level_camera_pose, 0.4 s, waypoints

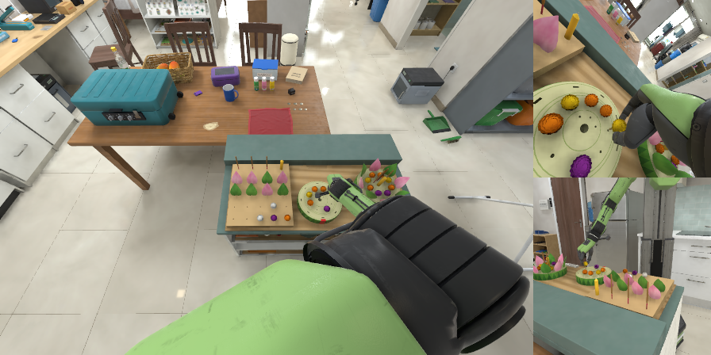R 300 791 423, 23 97 -2, 8 0 100, 14, tips 15 26 124, 16 65 125, 6 45 63, -10 42 56. Base. Head -28 58. Camera 896, 0 85 53, 100 0 0
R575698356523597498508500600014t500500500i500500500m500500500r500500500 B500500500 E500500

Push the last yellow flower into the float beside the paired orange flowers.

R576699356522598498510500600000t501513496i502487496
